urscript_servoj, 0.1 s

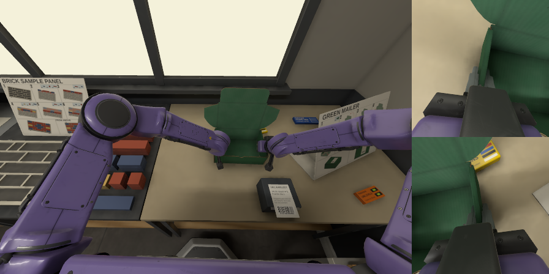R joints 130 29 15 112 -124 -28 114, 566 -259 834, 56 -1 -83, -1 -100 0, 13. L joints 112 -3 46 89 -92 -55 118, 567 -29 835, 56 0 -83, 0 -100 0, 13. Torso joints 713. Base. Head 2 50. Camera 124 4 1425, 65 2 -76, 3 -100 0
servoj([2.2657, 0.5106, 0.2682, 1.9511, -2.1603, -0.4967, 1.9837]) # right
rq_move(221) # right
servoj([1.9492, -0.0506, 0.7966, 1.5567, -1.5993, -0.9632, 2.0663]) # left
rq_move(220) # left
set_torso([0.713])
set_base([0.000, 0.000, 0.0000])
set_head([0.0295, 0.8681])

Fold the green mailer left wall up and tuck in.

servoj([2.2310, 0.5238, 0.2792, 1.9337, -2.1898, -0.5045, 1.9966]) # right
rq_move(226) # right
servoj([1.9402, -0.0501, 0.7979, 1.5374, -1.5806, -0.9638, 2.0470]) # left
rq_move(226) # left
set_base([0.000, 0.000, 0.0002])
set_head([0.0292, 0.8670])
